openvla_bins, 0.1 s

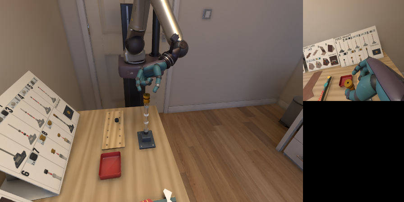R -17 -47 586, -11 93 -36, -99 -9 8, 27, tips 15 17 124, 16 74 125, 6 44 74, -10 40 67, -21 39 60. Camera 533, 3 -84 -54

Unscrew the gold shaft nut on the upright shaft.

127 131 127 128 129 129 64 128 127 128 128 127 128 128 128 128 128 128 128 128 128 128
